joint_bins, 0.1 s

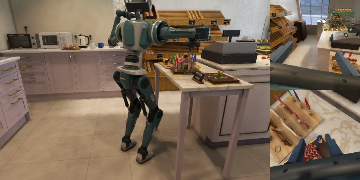R joints 87 89 -87 134 -110 56 33, 428 -301 1038, 61 20 -77, 31 -95 1, 52. L joints 30 63 42 129 -89 83 0, 363 352 1353, 91 -39 -12, -41 -88 -24, 110. Torso joints 420. Base. Camera -1009 -1085 1226, 64 69 -34, 73 -68 -1

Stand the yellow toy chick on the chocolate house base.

130 110 127 127 122 137 144 120 128 128 128 128 128 128 128 255 128 128 128 128
